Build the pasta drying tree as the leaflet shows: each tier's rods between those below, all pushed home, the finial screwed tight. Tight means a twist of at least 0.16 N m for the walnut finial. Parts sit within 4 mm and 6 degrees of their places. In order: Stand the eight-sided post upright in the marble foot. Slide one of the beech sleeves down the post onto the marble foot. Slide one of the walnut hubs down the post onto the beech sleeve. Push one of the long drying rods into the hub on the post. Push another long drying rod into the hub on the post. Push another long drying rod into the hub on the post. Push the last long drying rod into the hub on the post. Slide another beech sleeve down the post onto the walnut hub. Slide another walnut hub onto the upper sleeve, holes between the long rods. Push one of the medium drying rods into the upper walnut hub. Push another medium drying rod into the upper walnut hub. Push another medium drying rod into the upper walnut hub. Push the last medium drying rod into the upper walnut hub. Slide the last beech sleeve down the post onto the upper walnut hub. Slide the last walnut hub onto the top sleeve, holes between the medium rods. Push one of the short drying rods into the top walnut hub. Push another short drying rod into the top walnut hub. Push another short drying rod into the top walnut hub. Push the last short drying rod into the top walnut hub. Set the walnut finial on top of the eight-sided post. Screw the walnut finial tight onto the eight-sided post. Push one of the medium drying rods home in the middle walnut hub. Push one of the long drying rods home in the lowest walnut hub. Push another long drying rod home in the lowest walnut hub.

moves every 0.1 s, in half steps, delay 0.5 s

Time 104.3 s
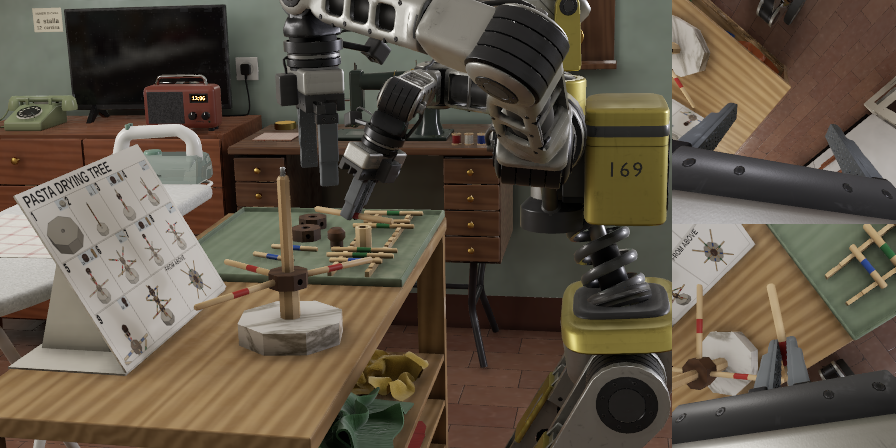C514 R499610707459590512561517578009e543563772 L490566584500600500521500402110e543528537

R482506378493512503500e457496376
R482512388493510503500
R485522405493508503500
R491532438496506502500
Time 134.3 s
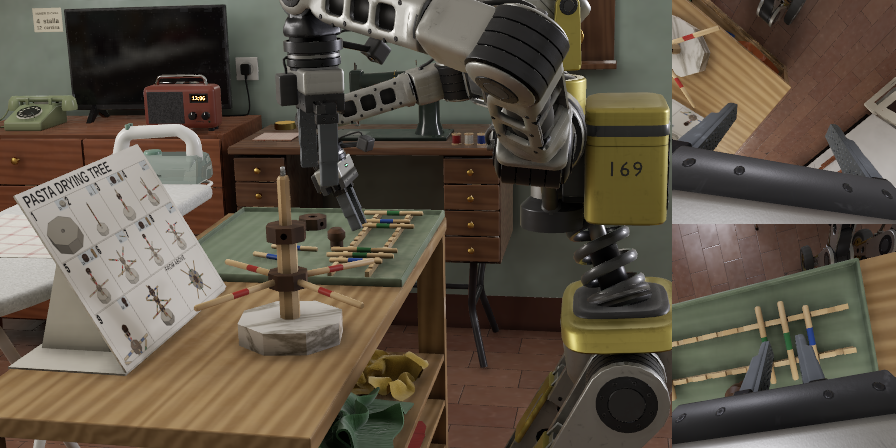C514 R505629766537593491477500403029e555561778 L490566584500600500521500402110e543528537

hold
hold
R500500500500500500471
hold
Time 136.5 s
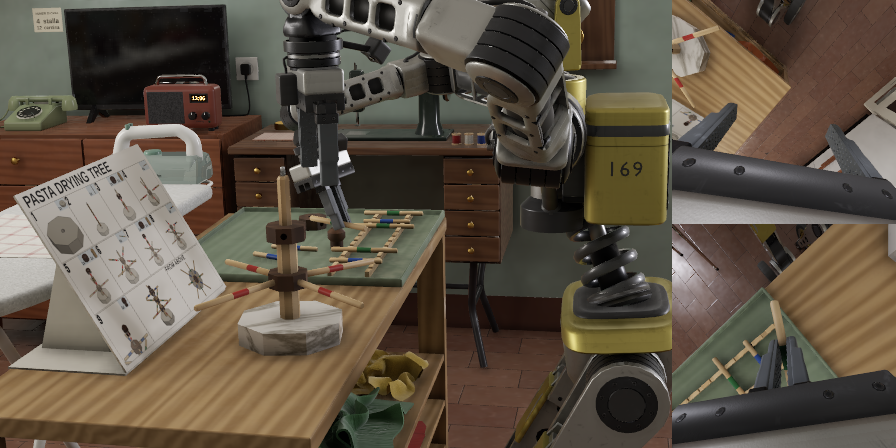C514 R496620735531593480431508428009e546556774 L490566584500600500521500402110e543528537

R460456400501552488500
R464460407501548488500
R472468428500540490500e472476459
R481478450500528493500
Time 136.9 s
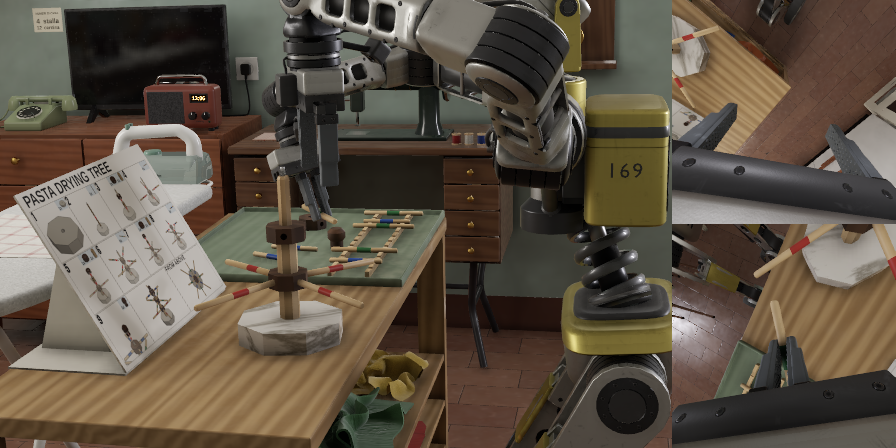C514 R487610713526592471408514463009e536551766 L490566584500600500521500402110e543528537

R489488473499514497500
hold
hold
R501500503500500500500
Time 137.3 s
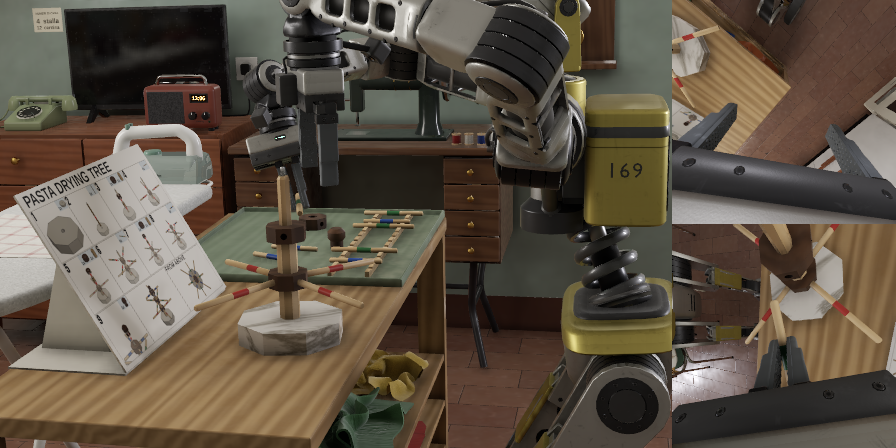C514 R479600691522590462403524501009e525545753 L490566584500600500521500402110e543528537

hold
R501504503
R499508504
R501512506
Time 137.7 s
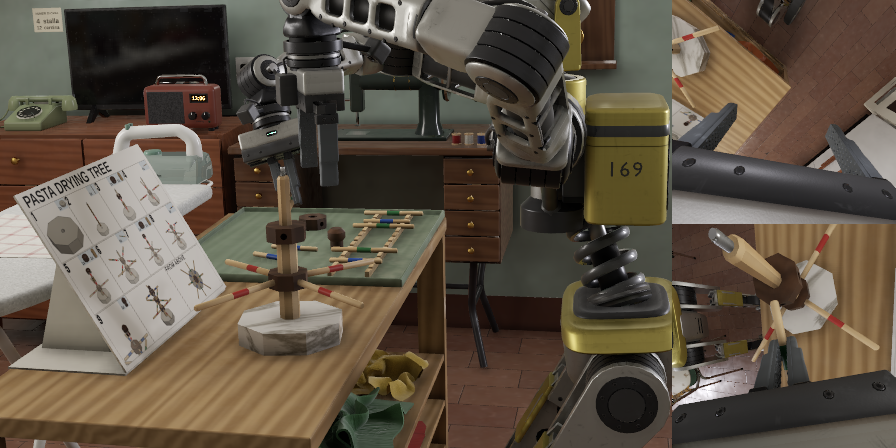C514 R477599687521590461404525508009e524544751 L490566584500600500521500402110e543528537

R501512506
R499512504
R501512503
R500512500
R500510500
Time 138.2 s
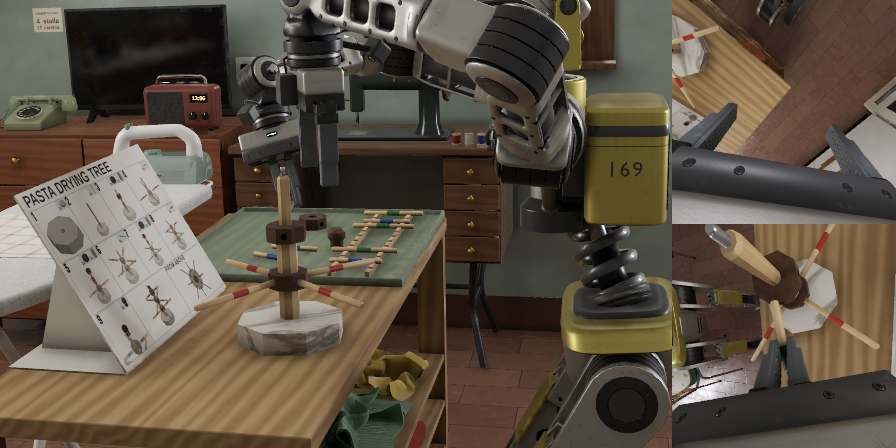C514 R477600688521590461404525508009e524544751 L490566584500600500521500402110e543528537

R498510499
R498512499
R501510496498500499500
R500506493
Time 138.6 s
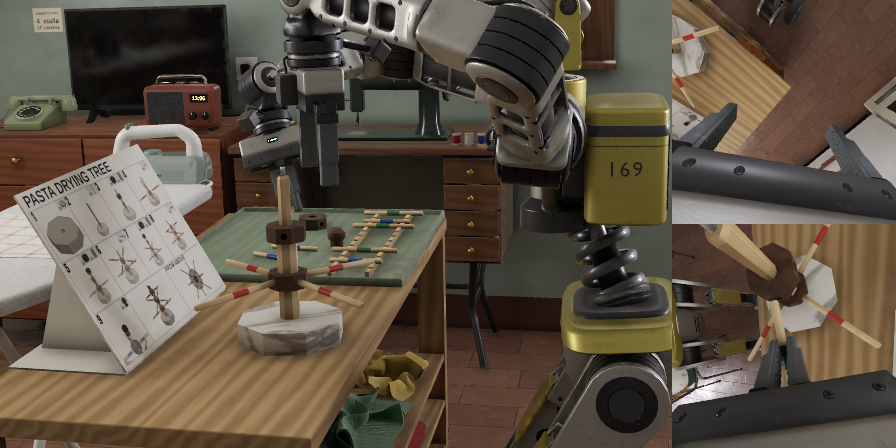C514 R477602689521590461404525508009e525546752 L490566584500600500521500402110e543528537

R500502490
R499502487
R499502487
R498502489
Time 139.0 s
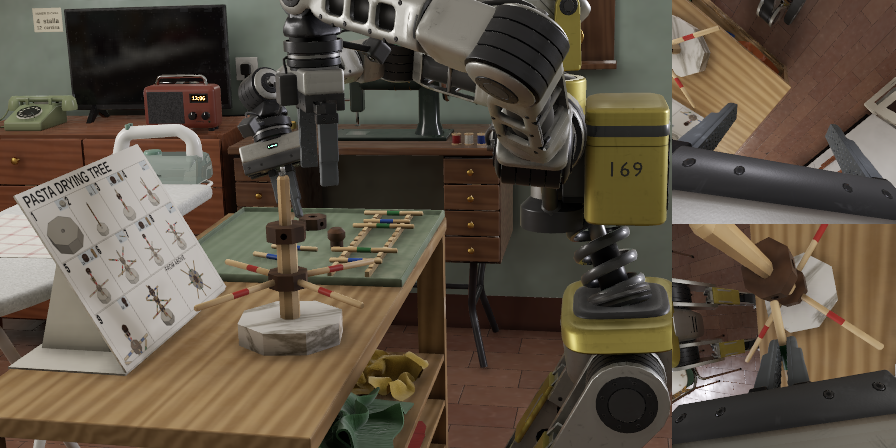C514 R477605689521590461404526508009e524547752 L490566584500600500521500402110e543528537

R498500489
R501500488
R501500488
R500500490
